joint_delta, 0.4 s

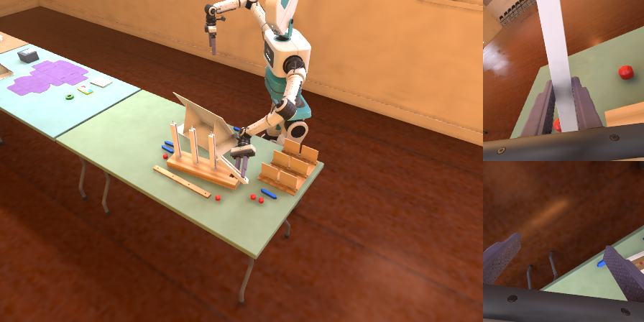R joints -26 123 30 97 -61 86 -158, 429 -400 364, 0 0 -100, 0 100 0, 128. L joints 72 64 -120 95 13 -91 -70, 444 620 125, 30 89 -33, 79 -43 -44, 25. Torso joints 397. Base. Camera 694 1839 1334, -15 -73 -66, -98 20 1

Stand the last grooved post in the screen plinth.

L416438490546267360755475 B500500500
